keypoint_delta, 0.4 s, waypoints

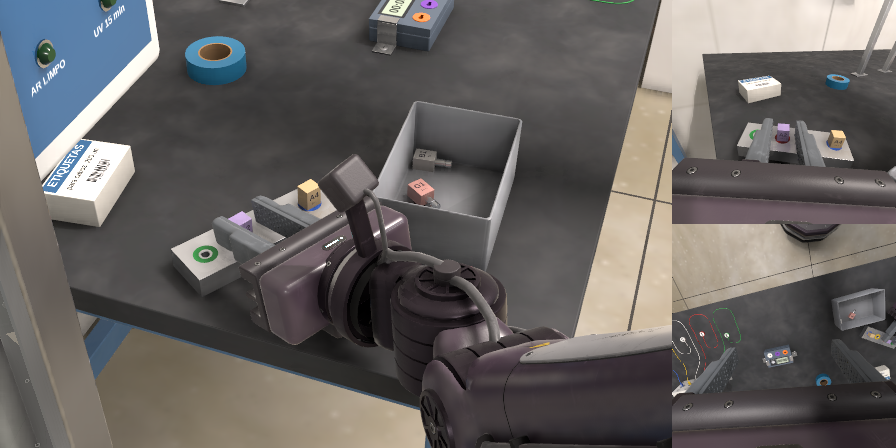R 213 195 780, 0 100 0, -48 0 -87, 110. L -70 480 543, -64 23 73, 75 1 66, 26. Camera 517, -1 66 75, 100 1 0

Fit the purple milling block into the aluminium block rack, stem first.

R500500500500500500500500500 L515459482
